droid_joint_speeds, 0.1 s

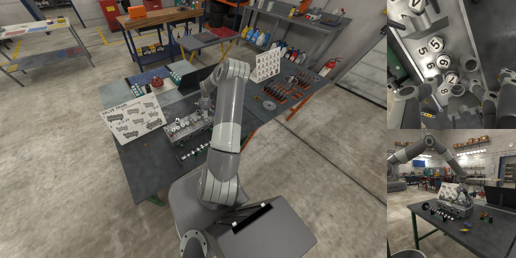R joints 38 54 17 86 -33 49 -7, 618 -275 140, 0 0 -100, 95 -32 0, 39, tips 0 -31 175, 30 108 170, 0 30 178, -30 108 170. Torso joints 900. Base. Head -26 55. Camera 5 124 959, 52 -25 -82, -44 -90 0

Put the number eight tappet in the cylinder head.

[0.00, 0.00, 0.00, 0.00, 0.00, 0.00, 0.00, 0.74, 0.000, 0.000, 0.000, 0.000, 0.027, -0.021, 0.000, 0.000, 0.000, 0.000, 0.027, -0.022, 0.000, 0.000, 0.000, 0.00, 0.00, 0.00]
